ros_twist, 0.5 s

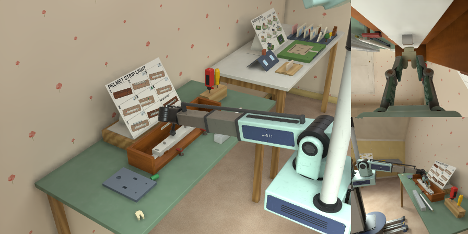R 781 -247 88, -1 -87 -50, 100 -1 -1, 27. Base. Camera -223 1178 1107, 53 -68 -50, -81 -59 -5

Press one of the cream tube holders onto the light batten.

twist: {linear: {x: 0.000, y: 0.000, z: -0.013}, angular: {x: 0.00, y: 0.00, z: 0.00}}
gripper: {position: 0.000}
cmd_vel: {linear: {x: 0.000, y: 0.000}, angular: {z: 0.000}}
